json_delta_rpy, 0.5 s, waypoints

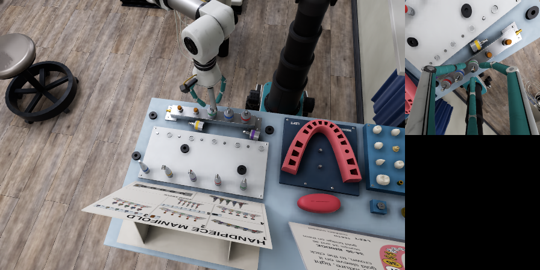R 422 -286 86, 1 4 -100, -90 -43 -3, 39, tips 0 -26 199, 23 13 199, -22 13 199. Base. Camera 905 -146 868, -42 -17 -89, -22 97 -8

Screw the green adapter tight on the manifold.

{"arm": {"position": {"x": 1.2, "y": 0.9, "z": -9.1}, "rotation": {"roll": -2.0, "pitch": 1.0, "yaw": 10.1}, "grip": 0.23, "thumb": {"thumb_x": 0.0, "thumb_y": 0.8, "thumb_z": 0.1}, "index": {"index_x": 0.7, "index_y": -0.6, "index_z": 0.0}, "middle": {"middle_x": -0.2, "middle_y": -0.7, "middle_z": 0.1}}, "base": {"forward": 0.1, "left": 0.1, "turn_left": 0.0}}
